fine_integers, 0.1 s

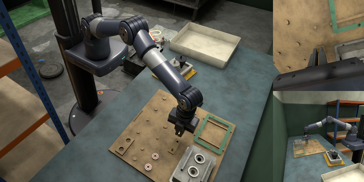R 692 -186 64, 0 0 -100, 100 4 0, 7. Base. Camera 800 -662 811, -39 56 -73, 82 58 0
69191,-18628,6420,21728,22672,-28,655,0,0,0

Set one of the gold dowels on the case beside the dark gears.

67129,-14381,8950,21633,22771,-37,26,-5,-11,-5
